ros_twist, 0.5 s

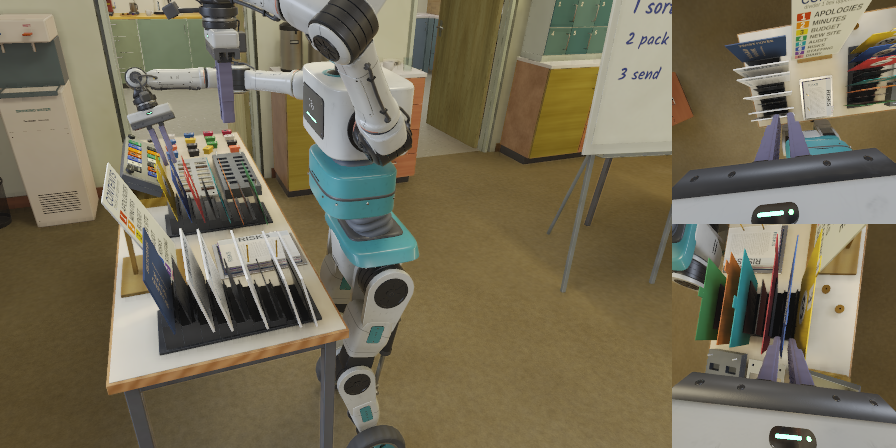R 518 -360 988, -25 32 -91, 97 6 -24, 15. L 361 146 1267, 0 0 -100, 6 -100 0, 14. Base. Camera 425 1107 1540, -26 -83 -49, -96 29 3

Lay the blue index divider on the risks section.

right_twist: {linear: {x: 0.004, y: 0.001, z: 0.015}, angular: {x: 0.00, y: 0.00, z: 0.00}}
right_gripper: {position: 0.000}
left_twist: {linear: {x: 0.000, y: 0.000, z: 0.000}, angular: {x: 0.00, y: 0.00, z: 0.00}}
left_gripper: {position: 0.014}
cmd_vel: {linear: {x: 0.000, y: 0.000}, angular: {z: 0.000}}
